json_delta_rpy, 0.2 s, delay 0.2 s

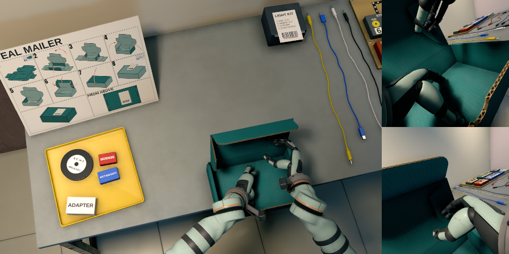R 541 -85 950, 67 55 -50, 64 -77 0, 35, tips 13 15 105, 18 63 106, 3 63 105. L 475 -33 815, -7 -38 -92, -94 33 -6, 81, tips 14 8 102, 18 -89 104, 3 -91 105. Base. Camera 219 216 2143, 34 -8 -94, -23 -97 0

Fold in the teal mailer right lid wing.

{"right": {"position": {"x": -18.2, "y": -19.6, "z": -0.6}, "rotation": {"roll": 0.1, "pitch": 0.3, "yaw": 2.7}, "grip": 0.47}, "left": {"position": {"x": -0.1, "y": -0.4, "z": 0.0}, "grip": 0.88}}
